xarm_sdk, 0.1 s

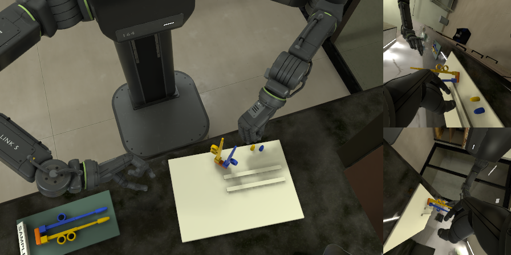R 542 -130 139, 63 62 -46, -69 73 4, 10, tips 13 23 104, 13 56 106, 5 36 62, -8 34 56, -18 33 50. L 511 159 95, 46 6 -89, -5 100 4, 7, tips 12 -25 104, 13 -54 105, 5 -37 62, -8 -33 55, -18 -33 50. Base. Camera 764 -100 898, -38 14 -91, 33 95 0
right.set_servo_cartesian([541.8, -130.0, 138.9, 174.6, 62.5, -141.5])
right.set_gripper_position(105)
right.move_thumb(12.6, 23.4, 104.3)
right.move_index(12.8, 55.6, 105.6)
right.move_middle(5.5, 36.3, 62.5)
right.move_ring(-8.2, 34.1, 55.7)
right.move_little(-18.3, 33.2, 49.6)
left.set_servo_cartesian([510.6, 158.9, 95.5, 177.6, 27.3, -178.1])
left.set_gripper_position(76)
left.move_thumb(12.2, -25.3, 104.4)
left.move_index(12.8, -53.6, 105.0)
left.move_middle(5.4, -36.6, 62.0)
left.move_ring(-8.5, -33.2, 55.3)
left.move_little(-17.6, -32.5, 50.0)
base.move(0.0, 0.0, 0.0)

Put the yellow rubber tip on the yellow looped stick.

right.set_servo_cartesian([542.0, -130.1, 138.7, 174.7, 62.5, -141.4])
right.set_gripper_position(113)
right.move_thumb(12.4, 23.9, 104.3)
right.move_index(12.7, 55.5, 105.6)
right.move_middle(5.5, 36.2, 62.5)
right.move_ring(-8.3, 33.8, 54.9)
right.move_little(-18.1, 33.2, 49.6)
left.set_servo_cartesian([510.2, 167.3, 82.2, 179.3, 27.8, -158.6])
left.set_gripper_position(83)
left.move_thumb(11.9, -25.0, 104.4)
left.move_index(12.6, -53.5, 104.9)
left.move_middle(5.4, -36.6, 61.6)
left.move_ring(-8.6, -33.3, 54.8)
left.move_little(-17.7, -32.8, 49.6)
base.move(0.0, -0.2, 0.0)
